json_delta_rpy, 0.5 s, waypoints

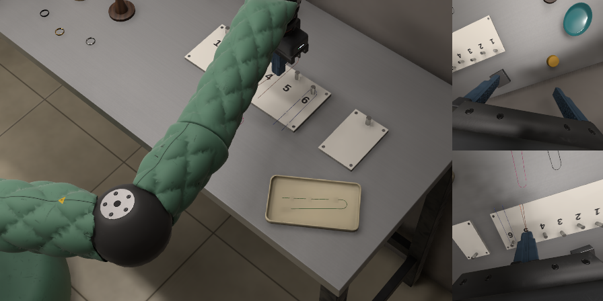R 876 -119 902, 0 0 -100, -50 87 0, 0. L 846 187 1006, 0 0 -100, 0 100 0, 110. Camera 616 -1020 2054, 8 54 -84, 97 -25 -6

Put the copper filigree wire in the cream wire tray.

{"right": {"position": {"x": -13.8, "y": -181.5, "z": 7.7}, "rotation": {"roll": 0.1, "pitch": 0.0, "yaw": -31.3}, "grip": 0.03}, "left": {"position": {"x": 0.0, "y": -1.1, "z": 0.2}}}
